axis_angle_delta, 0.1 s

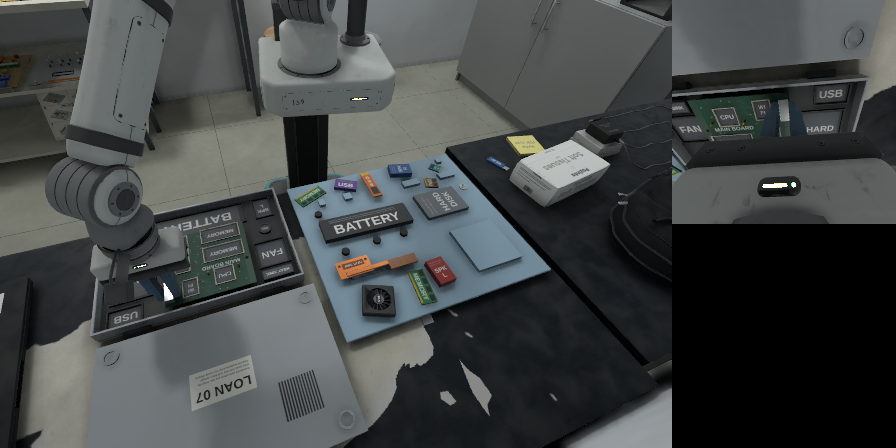R 633 -303 43, 0 0 -100, 19 -98 0, 13. Base. Camera 942 -92 536, -64 13 -76, 17 99 3

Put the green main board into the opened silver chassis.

position: 0.1 0.0 -0.8; rotation: 0.71 0.71 0.00 0.1; gripper: 0.0
base: 0.0 0.0 0.0
